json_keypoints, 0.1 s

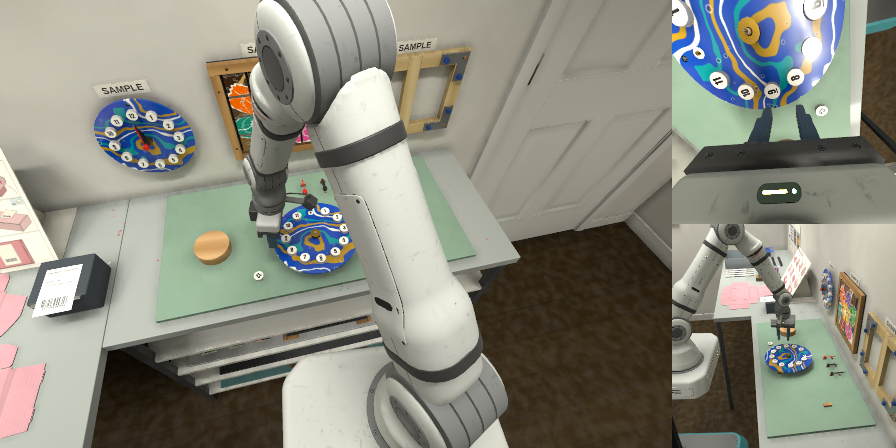R 468 237 85, 1 8 -100, -99 12 0, 34. Base. Head -7 53. Camera -3 141 748, 59 -7 -80, -12 -99 0
{"arm": {"points": [466.9, 227.4, 204.8, 495.0, 233.8, 85.2, 441.6, 240.1, 85.1]}, "base": [0.0, 0.0, 0.000], "head": [-0.119, 0.930]}

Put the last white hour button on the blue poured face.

{"arm": {"points": [439.6, 249.8, 204.8, 466.2, 243.3, 84.9, 418.4, 267.8, 85.0]}, "head": [-0.117, 0.929]}
